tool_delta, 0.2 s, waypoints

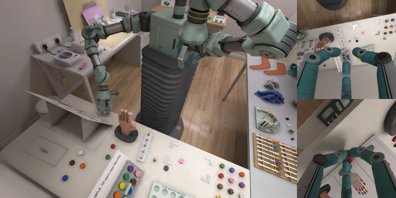R -248 805 616, 4 87 -49, -4 -49 -87, 12, tips 0 -8 147, 14 8 147, -15 9 146. L 153 305 475, 0 100 0, 100 0 -8, 27, tips 0 22 147, 19 -11 147, -19 -11 146. Base. Camera 844, 4 73 68, 100 -6 0

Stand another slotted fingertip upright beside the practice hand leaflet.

R499494512500500500488t500501499i494499498m506498497 L500500500500500500501t500500500i500500500m500500500 B500500500
